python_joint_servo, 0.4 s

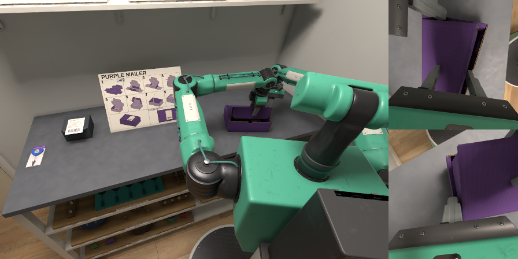R joints 102 12 -114 53 -51 94 29, 686 -92 88, -36 8 -93, -10 99 12, 0. L joints 96 18 -88 93 83 -91 -10, 616 9 127, 22 2 -98, -97 -10 -22, 57. Torso joints 508. Base. Camera -269 270 747, 74 4 -67, 9 -99 4
right.servo_j([1.772, 0.206, -1.994, 0.933, -0.896, 1.646, 0.511])
right.gripper.move(0.000)
left.servo_j([1.674, 0.316, -1.544, 1.616, 1.453, -1.587, -0.170])
left.gripper.move(0.057)
torso.move(0.508)
base.move(0.000, 0.000, 0.000)

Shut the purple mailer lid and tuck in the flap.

right.servo_j([1.753, 0.201, -2.004, 0.932, -0.906, 1.631, 0.510])
left.servo_j([1.667, 0.331, -1.596, 1.703, 1.355, -1.534, -0.088])
left.gripper.move(0.062)
torso.move(0.506)
